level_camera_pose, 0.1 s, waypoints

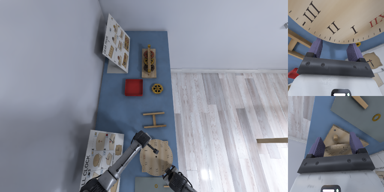R 162 913 -172, -5 100 7, -76 1 -65, 71. L 1 912 14, 6 100 -7, -76 0 -65, 71. Base. Head 0 69. Camera 983, 0 93 36, 100 0 0
R541728207495600507424501435071 L500728253506600493424500435071 B500500500 E500500

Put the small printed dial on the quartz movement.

R539731208493599508425501434071 L501731252507599492424500434070 E502498
